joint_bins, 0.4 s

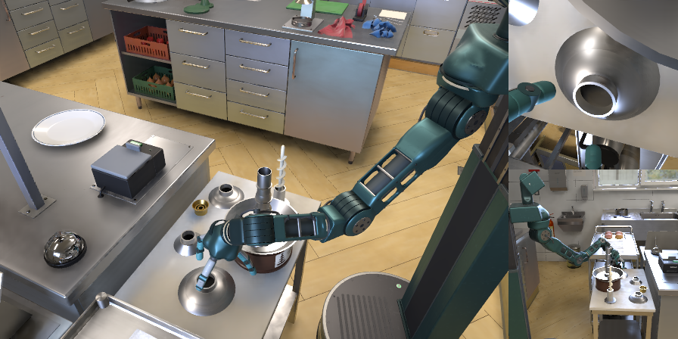R joints -30 42 69 -45 -82 -102, 646 218 77, 33 8 -94, -65 74 -17, 129, tips 0 -50 151, 99 57 134, -47 27 153. Torso joints 581. Base. Camera 503 794 881, 5 -78 -62, -100 -7 2

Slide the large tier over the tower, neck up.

126 119 125 126 135 138 223 128 128 128 128 128 128 128 128 128 128 128 128 128
